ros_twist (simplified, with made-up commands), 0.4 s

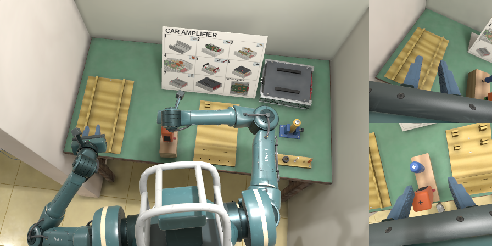R 464 -18 261, 36 -8 -93, -21 -98 0, 62. L 453 287 283, 81 -1 -58, -1 -100 0, 30. Base. Camera -43 -7 1539, 35 -3 -93, -13 -99 -2

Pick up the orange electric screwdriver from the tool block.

right_twist: {linear: {x: -0.016, y: 0.086, z: -0.005}, angular: {x: -0.01, y: 0.00, z: 0.04}}
right_gripper: {position: 0.062}
left_twist: {linear: {x: 0.000, y: 0.000, z: 0.000}, angular: {x: 0.00, y: 0.00, z: 0.00}}
left_gripper: {position: 0.030}
cmd_vel: {linear: {x: 0.000, y: 0.000}, angular: {z: 0.000}}
